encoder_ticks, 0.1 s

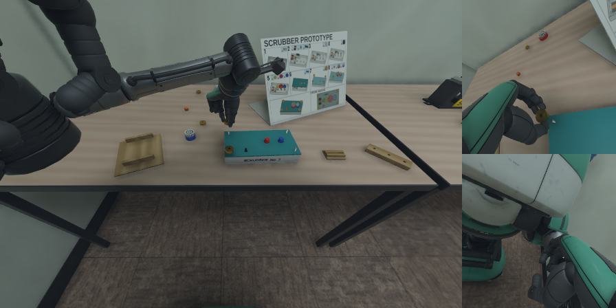R joints 138 6 -76 83 152 -94 -64, 318 106 314, -1 0 -100, -91 41 1, 10, tips 18 29 106, 17 65 108, 6 43 74, -10 40 66, -22 39 60. L joints 114 15 -87 80 55 -94 88, 660 9 93, 0 0 -100, -91 -41 0, 19, tips 16 -32 124, 23 -65 126, 6 -65 125, -10 -43 56, -22 -42 51. Torso joints 91. Base. Head 0 26. Camera 244 0 371, 69 0 -72, 0 -100 0
3623,2122,1186,2988,3781,975,1322,10,18,29,106,17,65,108,6,43,74,-10,40,66,-22,39,60,3340,2213,1060,2960,2678,982,3044,19,16,-32,124,23,-65,126,6,-65,125,-10,-43,56,-22,-42,51,91,0,0,2048,2048,2340

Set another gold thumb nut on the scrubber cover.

3623,2122,1186,2988,3781,975,1322,10,18,29,106,17,65,108,6,43,73,-10,41,66,-21,39,60,3325,2214,1053,2968,2667,989,3056,4,17,-40,121,23,-60,125,6,-61,124,-10,-43,56,-21,-42,51,91,0,0,2048,2048,2340
